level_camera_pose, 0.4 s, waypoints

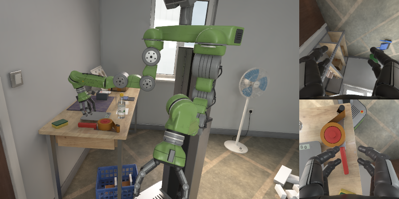R -380 509 1132, 37 93 -7, -13 -2 -99, 44, tips 19 -30 147, 18 30 147, -18 30 147, -18 -30 146. L 51 413 379, -23 87 -45, 97 18 -13, 104, tips 18 60 147, 18 -60 147, -18 -60 147, -18 60 146. Base. Camera 657, 2 33 95, 100 -6 0
R405627533537593493487498401044t500500500i500500500m500500500r500500500 L513603345477587455597518487104t500500500i500500500m500500500r500500500 B500500500

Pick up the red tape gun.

R401629542544590499499499400044 L513603345477587455597518487105r500500501
